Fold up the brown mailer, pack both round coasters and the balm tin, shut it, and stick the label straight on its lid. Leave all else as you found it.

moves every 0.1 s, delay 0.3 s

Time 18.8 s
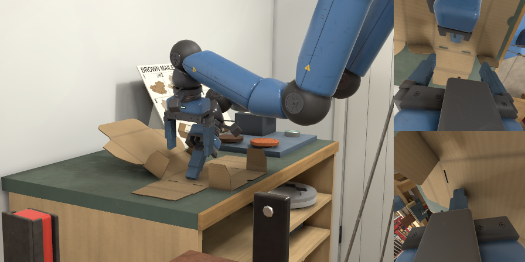C509 R495589603469580449540559570000e590527617 L495569593504598518587505451093e552531534

L504533498498501496500
hold
hold
L500500500
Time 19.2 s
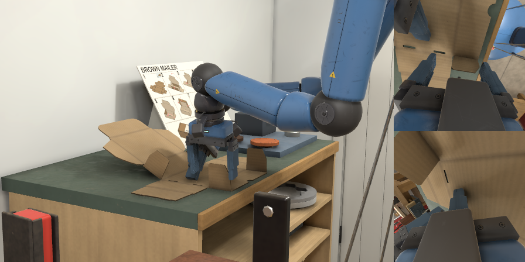C509 R495589603469581450540559570000e590527617 L509582584507598516587502450093e565535524

hold
hold
L498501502
L497502503
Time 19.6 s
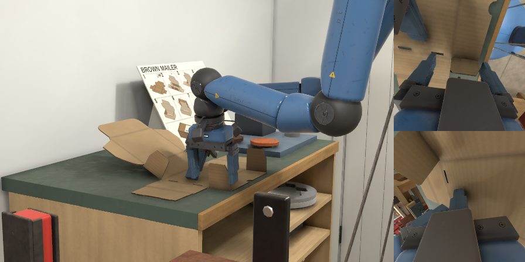C509 R495589603469580449540559570000e590527617 L510585584508598516586501449093e565535524

hold
hold
hold
L498500502500499500500
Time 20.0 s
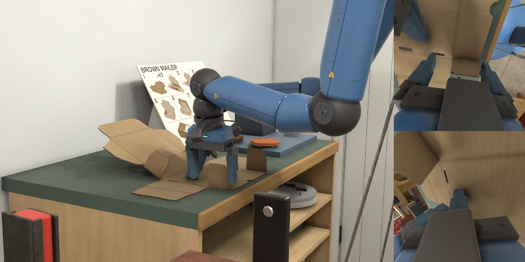C509 R495589603469581449540559570000e590527617 L509585584509598516586501449093e565535524

L497500503
L496499503
L495497504
L493493504501499502500
L491489505502499504500
L487486508503499505500
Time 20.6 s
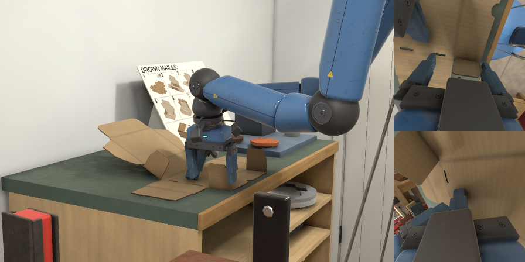C509 R495589603469581449540559570000e590527617 L509585585509598515587500450094e564535525

L484484510504498506500
L480484512505498508500
L477487513505498510500
L475490514505498510500
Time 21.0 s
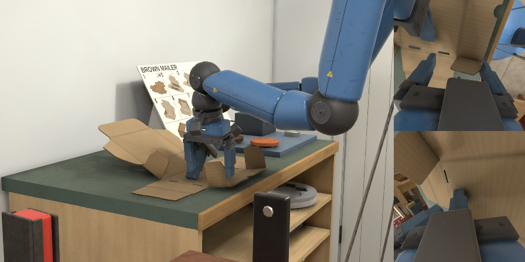C509 R495589603469581450540559570000e590527617 L507580586505598517587504451094e563535525

L474494515506498510500
L473499515506499509500
L474503515504499508500
L475505514503499506500
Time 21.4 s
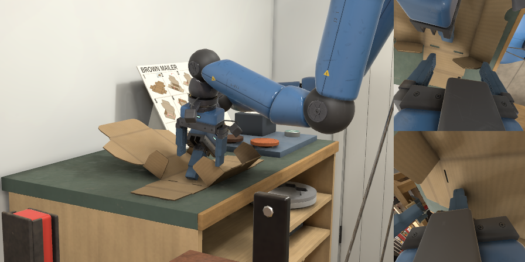C509 R495589603468581450540559570000e590527617 L500573590495597523587516454094e562534527

L478506511503499505500
L487506506
R504508501 L491508504
R504498506
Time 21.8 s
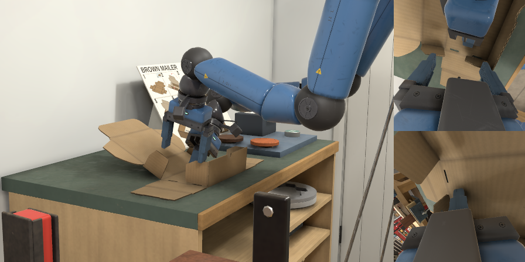C509 R495589603469581450540559570000e590527617 L490572596486595528586526456094e558533530

R505485514501499497500
R505472531502499498500
R506466544504500499500
R503471548510501498500
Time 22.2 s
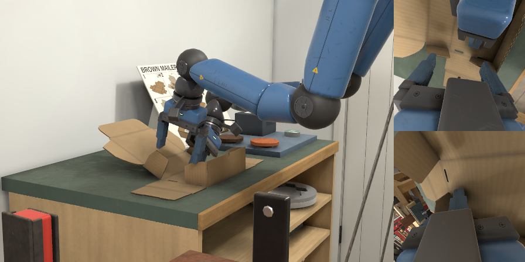C509 R496588603470581450541559570000e591527617 L487572597485595529586527457093e556533531

R499478546517502497500
R496483542520503496500
R495486538521503496500
R494487537521502496500
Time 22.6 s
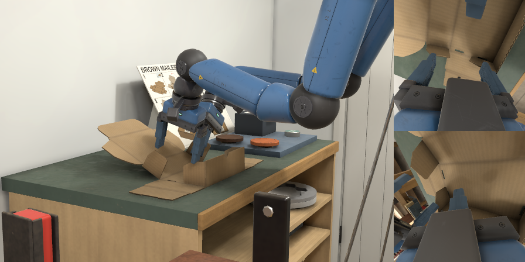C509 R499576620471586457542552575000e591527621 L487572597484594529586528457093e556533531

R495490539521502496500
R497497543520502497500
R499505544518502497500
R500512528512502498500
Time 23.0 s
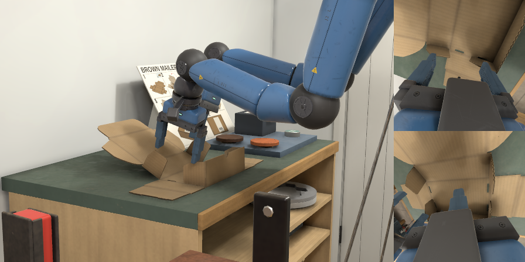C509 R497569638475596486547525585000e587525622 L487572597484594529586528457093e556533531

R500515509
R504511498
R509504494
R513504492 L499506501
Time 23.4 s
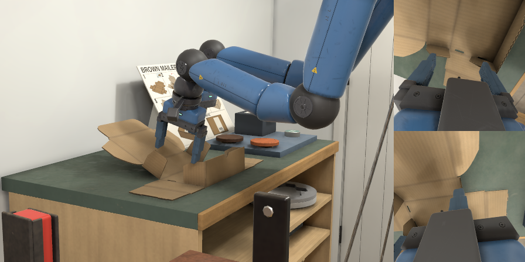C509 R497569653478597510550502587000e585523623 L487572597484594529586528457093e556533531

R514505491 L499507500500500501489
R515506490 L501508499
R516508490 L503509498500500500477
R516510489 L504510497499501498500
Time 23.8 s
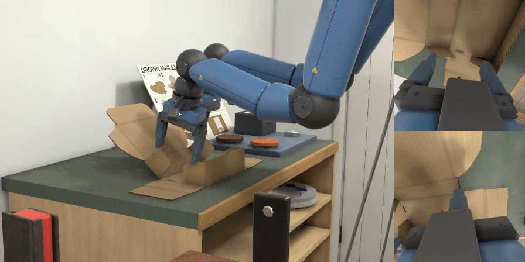C509 R500571652478597512550500587000e588526622 L487572597484594529586528457093e556533531

R515511489 L503510498497501496484
R513511490 L503511497496501494500
R511510492 L503511497495502492493
R507508495 L505513496494502490500
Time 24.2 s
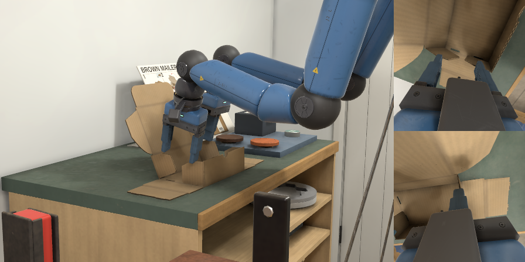C509 R507573647478597512550500587000e595529619 L488573597487595528586525456069e556533531

L504513497494502490496
L505513497494502492500
R500502500 L504513498496502495500
R503492503499500498500
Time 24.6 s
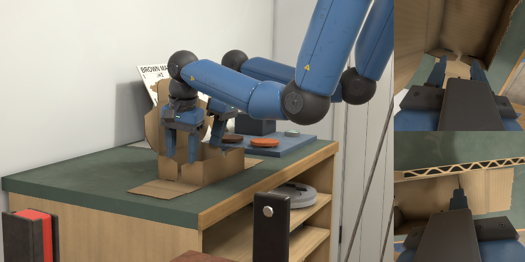C509 R512575644478597513550500587000e601531617 L490575596499598521587511453051e551531535

R507482509497500496500
R518486523495500492500 L504512497
R530497535494500488500
R535503541494500488500
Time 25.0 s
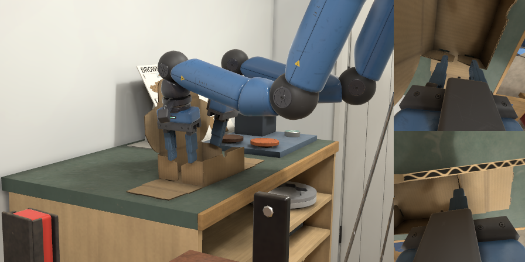C509 R512575644479597512550500587000e600531617 L490576596508598516587501451046e547529538

R536507543495500489500
R534510543500500491500
R531512540504500494500
R519509525
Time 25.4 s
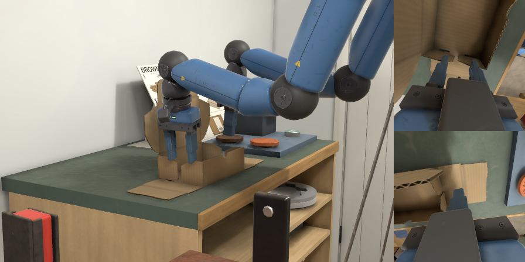C509 R524571658493600504550500587000e598530623 L490575596508598516587501450047e547529537

hold
R499500500501500499500
hold
R499504500
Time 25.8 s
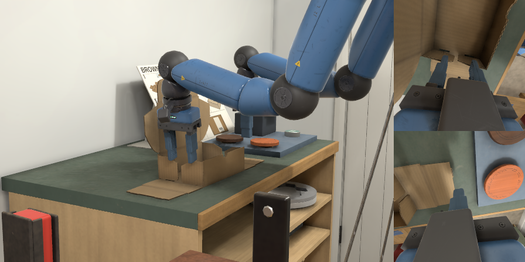C509 R537575674502600505550495586000e601530628 L490575596508598516587501450046e548529537

R501523501501499499500
R504540500501498499500
R503535499
R500521499500499500500
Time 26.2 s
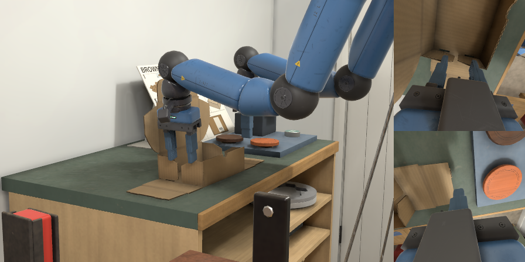C509 R537576674503600506550494586000e601530628 L490575596508598516587501450046e547529537

R497510498
R496505496
R496502495
R496501494
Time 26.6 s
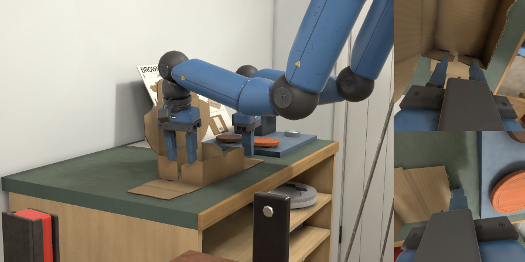C509 R538590674504600506548493587000e602530627 L490575596508598516587501450046e548529537

R497499496501500502500
R497496497503499505500
R498494497505499510500
R498493497507498515500
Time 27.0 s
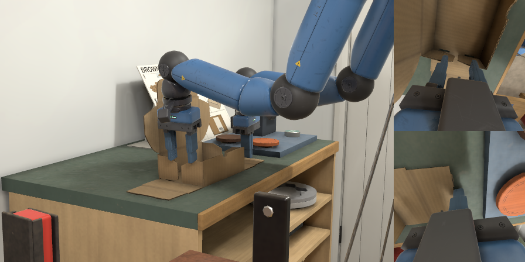C509 R537591673504600507548492587000e602530626 L490575596508598516587501450046e547529537

R498492497507498517500
R497491497507500517500
R497490496505506515500
R497488495502510512500
